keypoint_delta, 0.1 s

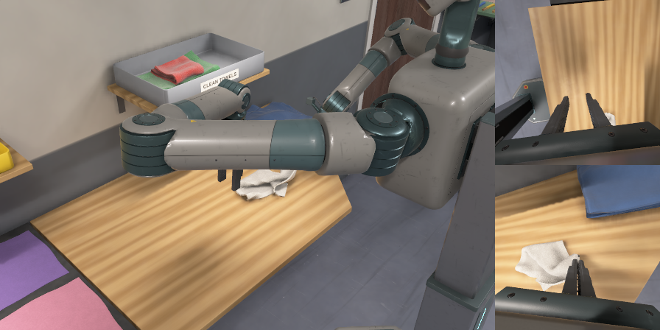R 169 942 1448, -45 88 18, 79 29 54, 3. L -50 773 1068, -5 100 5, -73 -7 68, 42. Base. Camera 1015, 0 56 83, 100 0 0

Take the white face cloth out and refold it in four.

R497498501498501497506503501 L503502504499500498501500500 B500500500
